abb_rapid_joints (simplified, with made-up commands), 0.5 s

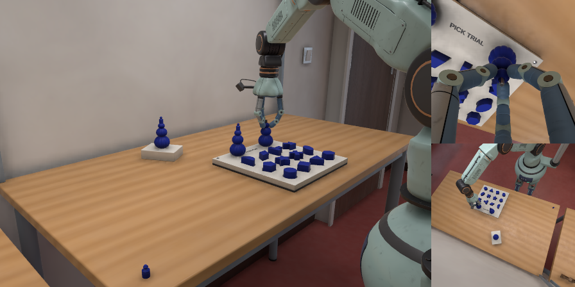R joints 29 48 64 5 61 56, 547 -305 97, 1 1 -100, 5 -100 -1, 16, tips 0 -17 146, 12 7 146, -14 8 147. Torso joints 276. Base. Camera -130 612 365, 67 -68 -29, -71 -70 0
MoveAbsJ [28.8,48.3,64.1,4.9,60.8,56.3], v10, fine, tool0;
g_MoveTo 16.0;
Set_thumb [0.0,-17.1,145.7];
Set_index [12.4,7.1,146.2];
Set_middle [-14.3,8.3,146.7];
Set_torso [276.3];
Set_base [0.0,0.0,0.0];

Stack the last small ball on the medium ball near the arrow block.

MoveAbsJ [28.7,48.2,64.1,4.9,60.9,56.4], v10, fine, tool0;
g_MoveTo 27.2;
Set_thumb [0.0,-23.9,146.0];
Set_index [19.6,11.3,146.5];
Set_middle [-20.3,12.1,147.0];
Set_base [0.2,0.0,0.0];
